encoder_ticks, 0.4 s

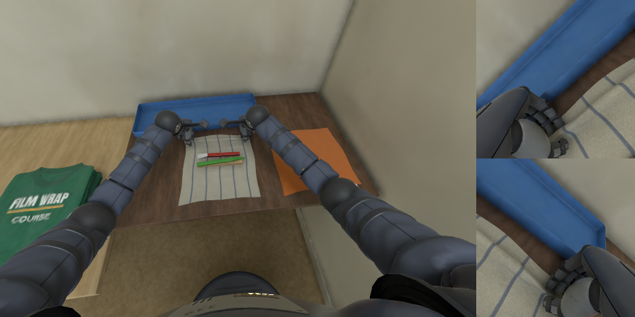R joints 44 10 -42 70 15 -67 32, 670 -75 15, 0 1 -100, 100 9 0, 9, tips 15 32 125, 21 56 126, 4 57 125, -12 60 121, -28 58 110. L joints 41 16 -37 75 18 -67 28, 667 144 15, 0 0 -100, -100 5 0, 12, tips 15 -31 125, 21 -60 125, 4 -57 125, -13 -61 121, -28 -59 110. Torso joints 762. Base. Head -5 53. Camera 122 -6 604, 60 -5 -80, -8 -100 0
2545,2156,1573,2843,2221,1287,2410,9,15,32,125,21,56,126,4,57,125,-12,60,121,-28,58,110,2512,2236,1622,2896,2256,1282,2372,12,15,-31,125,21,-60,125,4,-57,125,-13,-61,121,-28,-59,110,762,0,0,2048,1995,2655

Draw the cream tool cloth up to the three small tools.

2546,2155,1572,2835,2221,1290,2409,0,15,41,125,21,46,124,4,49,125,-12,53,121,-28,49,109,2511,2235,1622,2890,2257,1287,2371,0,15,-40,125,21,-53,125,4,-49,125,-13,-54,121,-28,-49,109,761,0,0,2048,1995,2654
